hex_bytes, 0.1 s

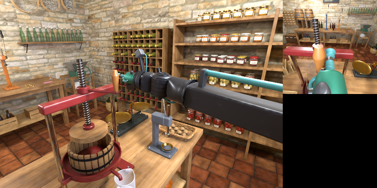R -99 122 604, -84 -7 54, 54 -25 80, 40. Camera 1403, -1 32 95, 100 2 0

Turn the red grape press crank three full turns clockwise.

82477C7EB82580A806000
